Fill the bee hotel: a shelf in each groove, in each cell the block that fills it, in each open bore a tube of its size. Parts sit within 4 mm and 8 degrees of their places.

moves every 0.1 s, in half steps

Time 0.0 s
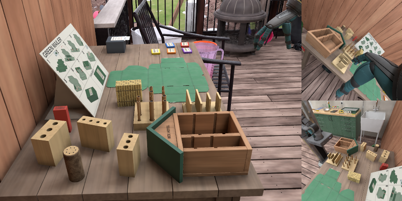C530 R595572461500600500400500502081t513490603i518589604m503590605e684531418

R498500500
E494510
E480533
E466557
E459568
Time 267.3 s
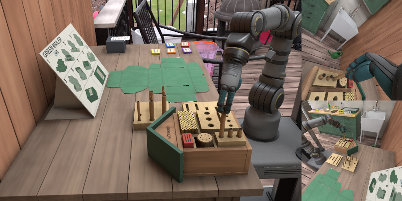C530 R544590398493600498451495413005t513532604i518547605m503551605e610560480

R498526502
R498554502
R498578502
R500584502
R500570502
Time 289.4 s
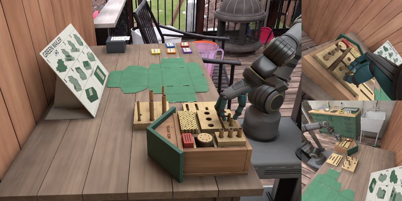C530 R553608417497600500400497499019t513524605i517555605m503555606e629565481

hold
hold
R498476502
R493456505
R473446521
R448450541
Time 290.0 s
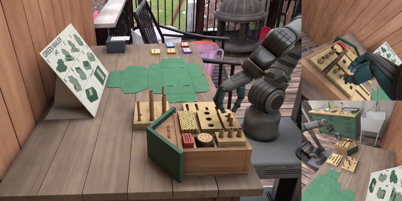C530 R551603418497600500400497499019t513524605i517555605m503555606e628565481

R425464563500500498500
R413476577
R411490585
R411496589
R414504593500502500500
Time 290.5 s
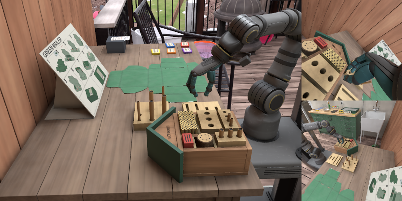C530 R534598434499600500400499498019t513524605i517555605m503555606e624563481

R416508597
R421512600
R426514603500500498500
R432518606
R436522608
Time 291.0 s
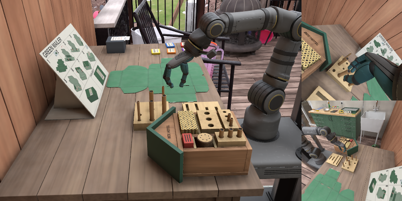C530 R517600455500600499400500499019t513524605i517555605m503555606e618561481

R443526609
R450530605
R463534587
R476532563502502500500
R488522536
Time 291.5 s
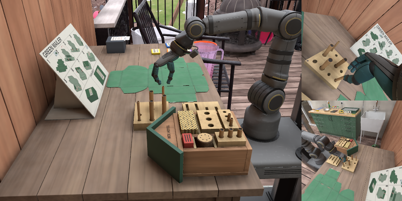C530 R507607477500600500400500499019t513524605i517555605m503555606e612560480

hold
R499502504500500500500
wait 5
R500500500
hold
hold
R500516500
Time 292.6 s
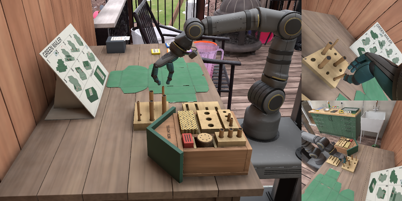C530 R507608478500600500400500499019t513524605i517555605m503555606e611560480

R500530502500498500500
R498538502
R498536502
R498524500
hold
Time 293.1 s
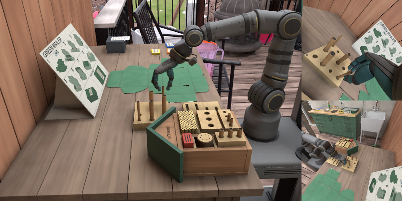C530 R507615478500600500400500499019t513524605i517555605m503555606e611560480

hold
Rt500505499i500498500m500496499
Rt500507499i500495500m500494499
Rt500506500
Rt500504500i500495500m500495500
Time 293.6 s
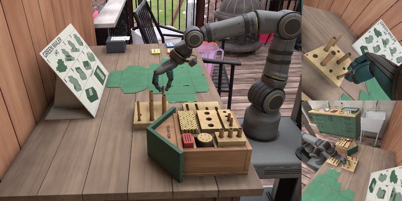C530 R507615478500600500400500499009t513529604i517551605m503550605e611560480

Rt500504500i500495500m500496500
Rt500504500i500495500m500496500
Rt500501500i500495500
Ri500495500m500499500
Rt500503499i500499499
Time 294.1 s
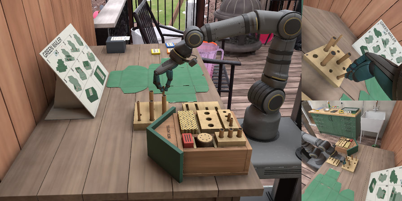C530 R507615478500600500400500499003t513531605i517545606m503547605e611560480

hold
hold
hold
hold
hold
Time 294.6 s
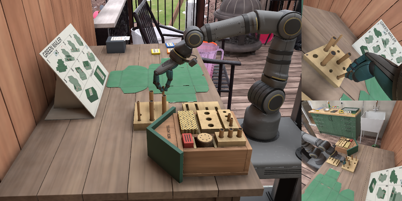C530 R507615478500600500400500499003t513532605i518546605m503547606e611560480

R498472502
R500444500
R503424495
R512422486
R532428462
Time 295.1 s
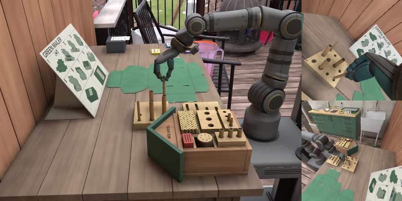C530 R508602476500600500400500499003t513532605i518546605m503547606e612560480

R553436437
R568446420
R575456411500500500500
R576462409
R578466406e538514510
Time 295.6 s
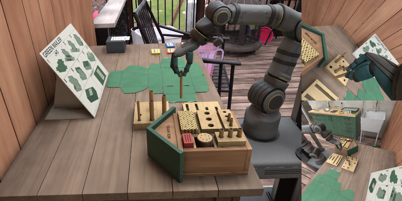C530 R524592458499600500400499499003t513532605i518546605m503547606e622563482

R578472406
R578474406
R580478406
R580480404500500500500
R580486404
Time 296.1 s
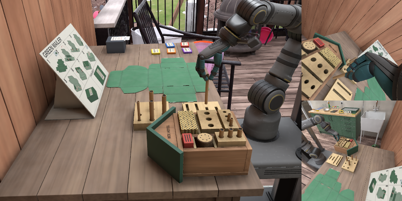C530 R540587439499600501400499499003t513532605i518546605m503547606e628565482

R576490409
R563500427e498498500
R544508446e494498503
R524510472e494498503
hold
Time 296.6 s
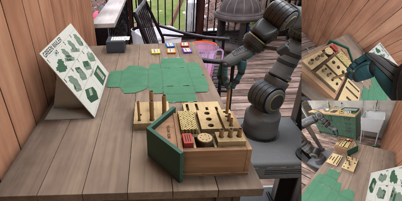C530 R553587423499600501400499499003t513532605i518546605m503547606e629565482

R502502498
hold
hold
R498502498506500501500
R497506496512500502500
R497514496
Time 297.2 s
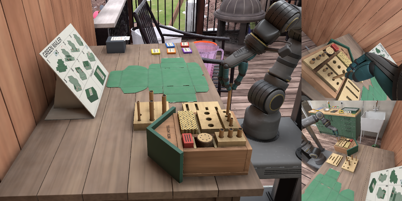C530 R553587423499600502400499499003t513532605i518546605m503547606e628565481

R498520500
R498516502502500500500
hold
R498502502
hold
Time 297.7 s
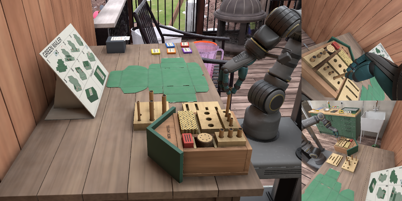C530 R553590423498600507400498499003t513532605i518546605m503547606e628565481

hold
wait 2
R498526500
R498554500e502502512
R498578500e499502518
R498582502e499502516
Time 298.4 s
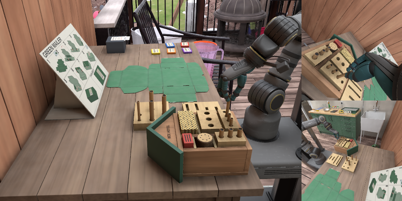C530 R553596423498600507400498499003t513532605i518546605m503547606e629565483

R498570502
R498550502t500502499m500499499
R500526500t500501500i500499500
Rt500499500i500501500m500501500
R498502500t500498500i500502500
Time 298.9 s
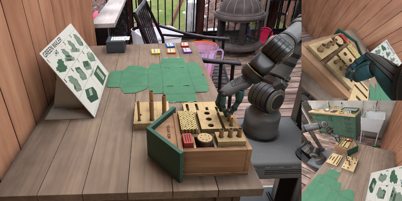C530 R553608423498600507400498499003t513532605i518546605m503548605e629565484

Rt500498500i500503500m500502500
Rt500497500i500503500m500503500
R498500502t500494500i500506500m500506500
hold
Ri500504500
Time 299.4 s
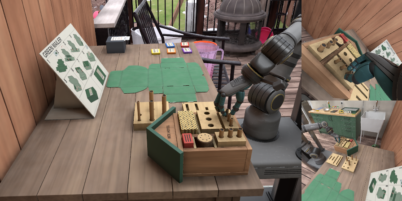C530 R553608423498600506400498499013t513527605i518552605m503553606e629565484

hold
hold
hold
R494476503
R487454506
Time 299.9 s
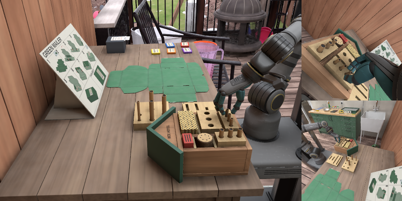C530 R553606423498600506400498499018t513525605i518554605m503555606e629565484

R456444517
R424452531498500500500
R396468543498502498500
R380484550
R375496553496500501500
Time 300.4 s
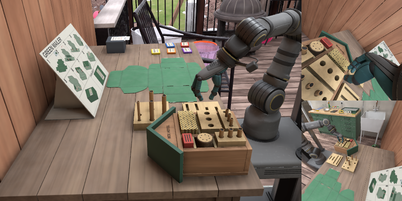C530 R534598430500600505400500499018t513524605i518554605m503555606e622562480

R373504553496500501500
R373508553496500501500
R373512553496500501500
R375518553
R375522553496500501500
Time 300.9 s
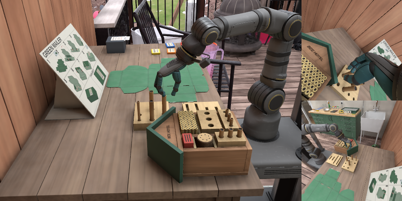C530 R507601441500600503400500499018t513524605i518554605m503555606e607559475

R376526550
R380530550496500501500
R403534540
R430534530
R460524517498500502500
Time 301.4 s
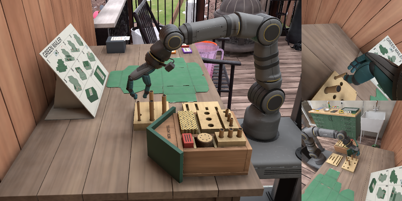C530 R486607450501600501400501499018t513524605i518554605m503555606e589561471

hold
hold
hold
R502514500
R502528500
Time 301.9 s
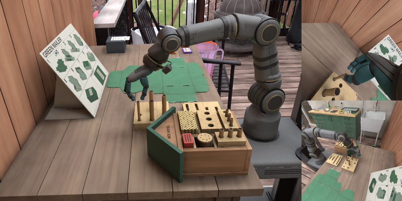C530 R484609451500600500400500499018t513524605i518554605m503555606e587561471

R502536500
R500534502
R500524502
hold
hold
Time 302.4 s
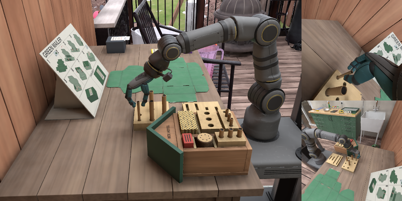C530 R485615451500600500400500499018t513524605i518554605m503555606e587561471

Rt500503500i500498500m500496500
Rt500506500i500496500m500494500
Ri500496500m500494500
Rt500505500i500495500m500494499
Rt500505500i500495500m500494499
